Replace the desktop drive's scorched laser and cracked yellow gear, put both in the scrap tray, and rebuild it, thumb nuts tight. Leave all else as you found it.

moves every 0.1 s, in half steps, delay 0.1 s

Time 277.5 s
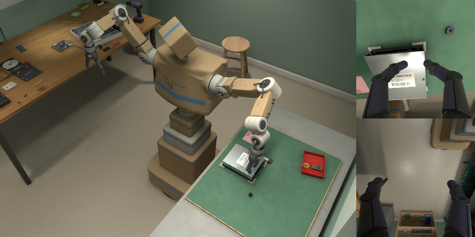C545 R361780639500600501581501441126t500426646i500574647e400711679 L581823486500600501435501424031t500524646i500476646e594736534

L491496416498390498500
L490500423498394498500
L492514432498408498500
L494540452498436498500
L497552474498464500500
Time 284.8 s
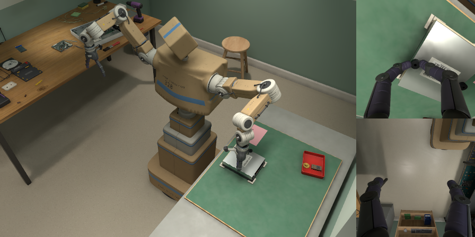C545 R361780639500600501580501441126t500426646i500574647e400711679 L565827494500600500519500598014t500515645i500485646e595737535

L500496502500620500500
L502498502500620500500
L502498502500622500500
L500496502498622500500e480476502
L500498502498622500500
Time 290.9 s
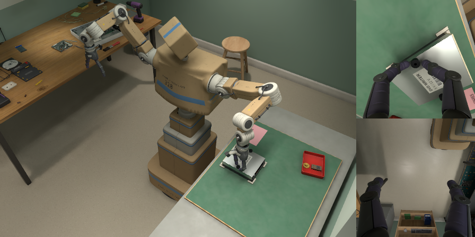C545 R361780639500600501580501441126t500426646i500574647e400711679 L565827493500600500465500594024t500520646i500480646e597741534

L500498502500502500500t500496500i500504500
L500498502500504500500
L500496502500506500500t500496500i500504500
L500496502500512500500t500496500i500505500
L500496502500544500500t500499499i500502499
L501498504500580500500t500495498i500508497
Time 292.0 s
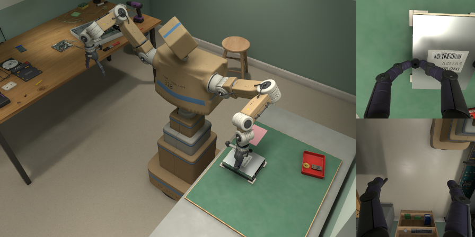C545 R361780639500600501580501441126t500426646i500574647e400711679 L565827493500600500563500578013t500515645i500485646e595737534

L500496502500620500500
L500496502500622500500
L501496504500622500500
L501496504500622500500
L501496504500620500500
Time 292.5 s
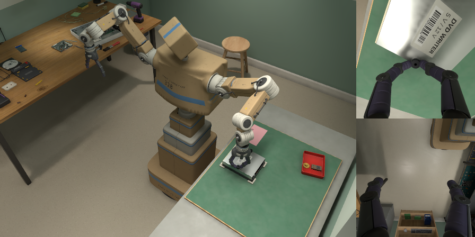C545 R361780639500600501580501441126t500426646i500574647e400711679 L565827493500600500599500483013t500515646i500485646e592732535

L500498502500620500500
L500496502500620500500
L501496504500622500500e478478502
L501496504498622500500
L500496502500622500500
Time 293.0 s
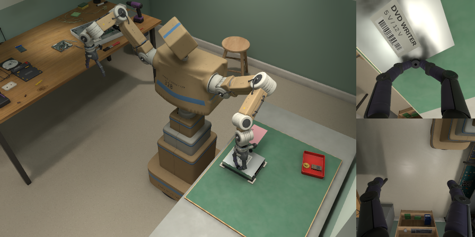C545 R361780639500600501580501441126t500426646i500574647e400711679 L565827493501600500533500406013t500515646i500485646e588727536

L500496502500620500500
L500496502500620500500e492496499
L500496502500620502500e504504499
L500498502500620502500
L500498502500620500500e500502498
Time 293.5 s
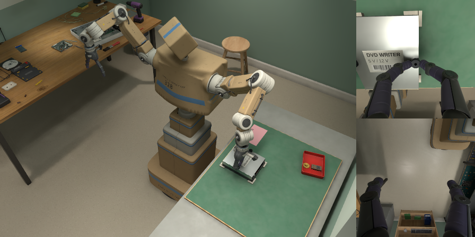C545 R361780639500600501581501441126t500426646i500574647e400711679 L565827493500600500434500425013t500515646i500485646e585725537

L500496502498622500500
L500496502498620500500e500500500
L500496502500622500500e500500498
L500498502500620500500
L500498502500614500500
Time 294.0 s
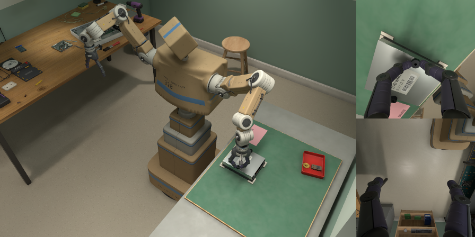C545 R361780639500600501580501441126t500426646i500574647e400711679 L565827493500600500402500521013t500515646i500485646e585725537

L500496502500604500500
L500496502500564500500
L500496502500526500500
hold
hold
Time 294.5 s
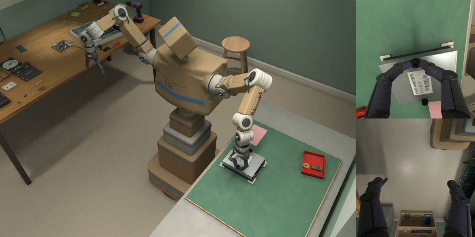C545 R361780639500600501581501441126t500426646i500574647e400711679 L565827493500600500431500572013t500515646i500485646e582723537

L500496502498496500500t500492497i500511496
L500496502498488500500t500497499i500504499
L500496502500456500500t500501500i500499500
L500498502500420500500t500503500i500497500
L500498502500394500500t500504500i500496500
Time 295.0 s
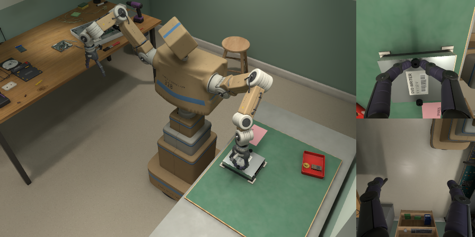C545 R361780639500600501580501441126t500426646i500574647e400711679 L565827493500600500418500557016t500516646i500484647e583723537

L503498504500384500500
L501496504500380500500
L500498502500378500500t500501500
L500498502500378500500
L500498502500380500500t500501500
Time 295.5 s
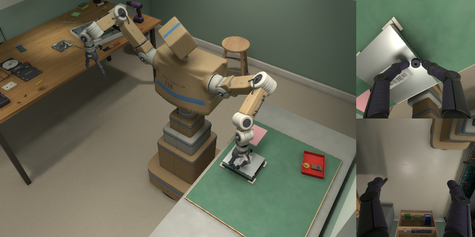C545 R361780639500600501580501441126t500426646i500574647e400711679 L565827494500600500409500458023t500520646i500480647e588727536

L500496502500380500500i500499500
L500496502500380500500
L500498502500378500500
L500498502500380500500
L500498502500380500500
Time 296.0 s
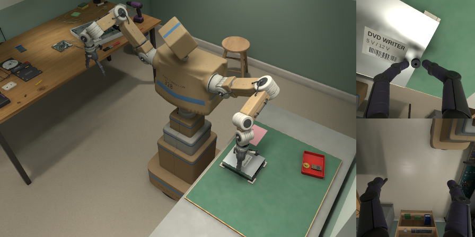C545 R361780639500600501580501441126t500426646i500574647e400711679 L565827493500600500492500400025t500521646i500479647e592732536

L500496502502378500500
L503498504502380500500
L501498504500378500500
L500498502500378500500
L500496502502380500500
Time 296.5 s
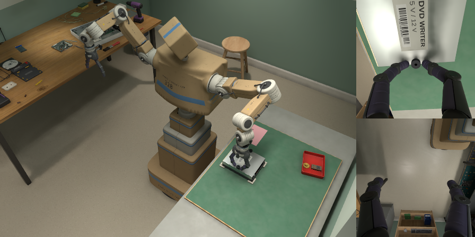C545 R361780639500600501581501441126t500426646i500574647e400711679 L565827494500600500584500446025t500521646i500479647e596737535

L500496502502380500500e495498497
L500498502500378500500
L500498502500378498500e496496499
L501498504500378500500e496496499
L500496502500378500500
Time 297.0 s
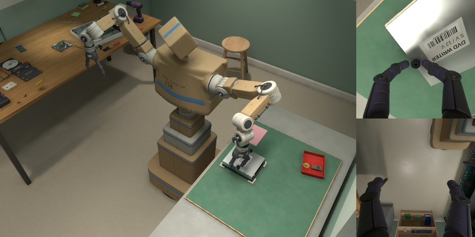C545 R361780639500600501581501441126t500426646i500574647e400711679 L565827493500600500588500547025t500521646i500479647e596739534

L500496502500378500500e498496500
L502498502500378500500
L500496502500380500500
L501498504500386500500
L501498504500398500500
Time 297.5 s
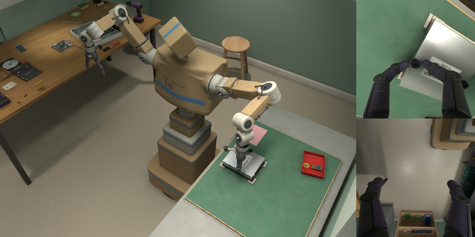C545 R361780639500600501581501441126t500426646i500574647e400711679 L565827493500600500512500599025t500521646i500479647e596739534

L500498502500436500500
L500496502500474500500
hold
hold
L501498504500504500500t500495500i500505500
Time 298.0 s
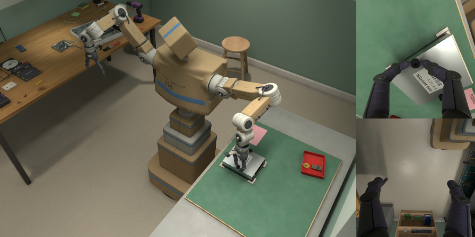C545 R361780639500600501580501441126t500426646i500574647e400711679 L565827493500600500464500593025t500521646i500479647e597742533

L500498502500506500500
L500498502500506500500t500495500i500505500
L500496502498512500500t500495500i500506500
L500496502498544500500t500497499i500505498e494488503
L500498502500580500500t500494497i500511495
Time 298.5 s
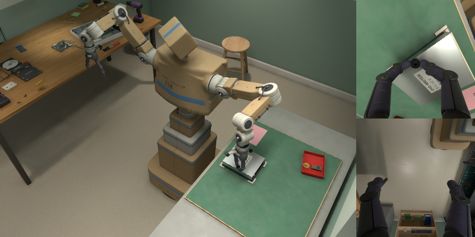C545 R361780639500600501581501441126t500426646i500574647e400711679 L565827493500600500469500595017t500516646i500483647e597741533

L502498502500606500500t500490495i500516492
L503496504500614500500
L501496504500618500500t500489496i500515494
L500496502500620500500
L500496502500622500500t500490496
